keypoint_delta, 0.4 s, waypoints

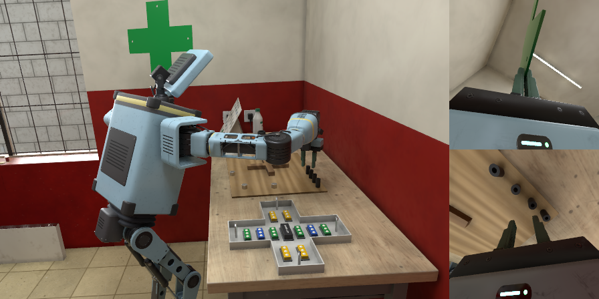R 347 537 1344, 0 100 -1, 84 0 -54, 35. L -327 158 1827, 3 -100 7, -32 -8 -94, 4. Base. Camera 635, -1 32 95, 100 5 0

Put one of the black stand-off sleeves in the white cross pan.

R526516550503500505497500495 L500499499502501504499500495 B500500500
